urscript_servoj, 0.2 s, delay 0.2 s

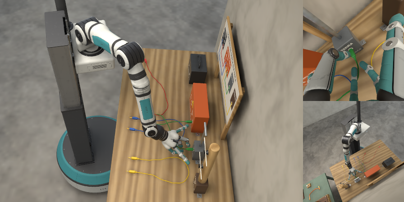R joints 64 68 95 -64 -40 -158, 461 -504 81, 73 -20 -65, -62 19 -76, 37, tips 0 -26 147, 111 -36 131, 15 20 147, -15 24 146, -111 -36 131. Torso joints 874. Base. Camera 14 -1300 1600, 18 59 -79, 97 -24 5
servoj([1.1254, 1.1820, 1.6507, -1.1253, -0.6924, -2.7503])
rq_move(195)
set_thumb([0.000, -0.026, 0.147])
set_index([0.111, -0.036, 0.131])
set_middle([0.015, 0.020, 0.147])
set_ring([-0.015, 0.024, 0.146])
set_little([-0.111, -0.036, 0.131])
set_torso([0.874])
set_base([0.000, 0.000, 0.0000])

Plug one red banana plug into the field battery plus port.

servoj([1.1803, 1.0172, 1.9209, -1.2059, -0.7055, -2.7084])
rq_move(189)
set_thumb([0.000, -0.028, 0.147])
set_index([0.113, -0.037, 0.129])
set_middle([0.016, 0.022, 0.147])
set_ring([-0.016, 0.023, 0.147])
set_little([-0.113, -0.037, 0.130])
